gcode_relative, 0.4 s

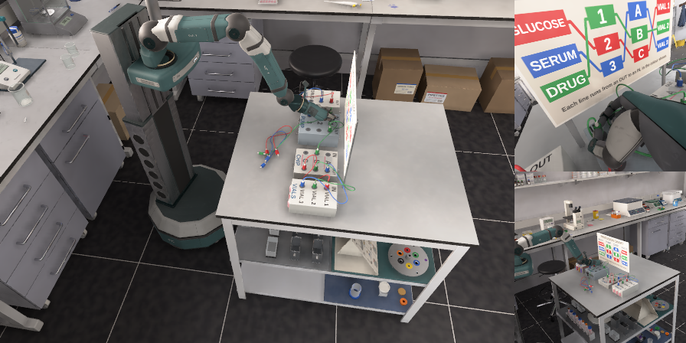R 753 225 90, 44 70 -56, 83 -56 -5, 1, tips 19 35 106, 20 56 108, 6 45 63. Base. Camera 1009 -1028 1173, -30 58 -76, 91 41 -5

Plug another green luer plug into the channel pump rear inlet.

G91 G1 X0.4 Y0.5 Z10.9 A0.0 B0.0 C0.0 S0.3
